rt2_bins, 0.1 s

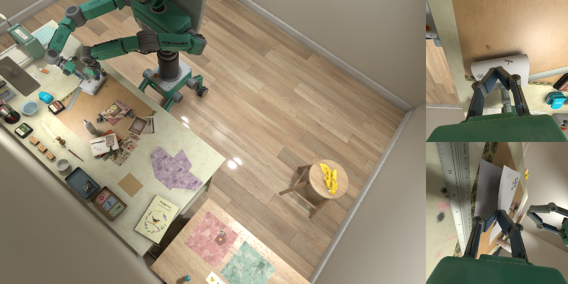R 589 -124 794, -29 80 -53, -18 50 85, 2. L 557 -42 845, 2 -7 -100, 95 33 0, 0. Base. Camera 957 1031 2294, -35 -18 -92, -63 77 9

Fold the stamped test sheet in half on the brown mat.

0 128 128 128 128 128 128 255 128 127 128 128 128 128 255 128 128 128
